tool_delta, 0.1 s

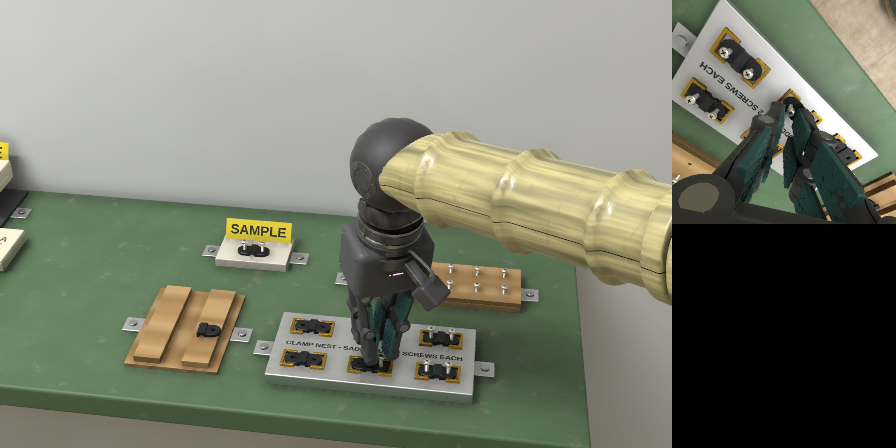R 44 686 856, -6 99 16, -95 0 -32, 11. Camera 1533, 0 54 84, 100 0 0

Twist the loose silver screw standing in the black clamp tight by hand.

R501507500493500457503
